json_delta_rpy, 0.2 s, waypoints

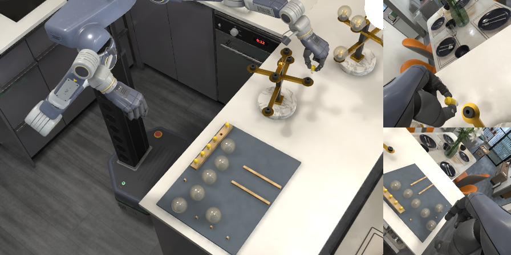R 343 -372 411, 0 0 -100, 99 15 0, 24, tips 15 20 125, 15 74 126, 6 44 75, -10 40 66, -21 40 59. L 747 182 273, 1 0 -100, -100 5 -1, 4, tips 15 -33 124, 16 -59 125, 7 -45 63, -10 -43 56, -22 -42 51. Base. Camera 1045 -1074 1614, -34 49 -80, 87 48 -8

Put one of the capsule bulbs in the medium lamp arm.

{"right": {"position": {"x": 0.2, "y": 0.1, "z": 0.0}, "thumb": {"thumb_x": 0.7, "thumb_y": 0.5, "thumb_z": -0.2}, "index": {"index_x": -0.9, "index_y": 0.0, "index_z": 0.0}, "middle": {"middle_x": 0.0, "middle_y": 0.0, "middle_z": 0.1}, "ring": {"ring_x": -0.1, "ring_y": -0.6, "ring_z": -0.1}, "little": {"little_x": 0.3, "little_y": 0.0, "little_z": 0.0}}, "left": {"position": {"x": -8.5, "y": -0.8, "z": -19.6}, "rotation": {"roll": -0.5, "pitch": -0.4, "yaw": 0.0}, "grip": 0.00, "thumb": {"thumb_x": 3.0, "thumb_y": -13.0, "thumb_z": -4.0}, "index": {"index_x": 2.0, "index_y": 12.1, "index_z": -4.2}, "middle": {"middle_x": 0.0, "middle_y": 0.0, "middle_z": -0.1}, "ring": {"ring_x": -0.5, "ring_y": 0.5, "ring_z": 0.4}, "little": {"little_x": 0.8, "little_y": 0.8, "little_z": -0.1}}, "base": {"forward": 0.0, "left": 0.1, "turn_left": 0.0}}
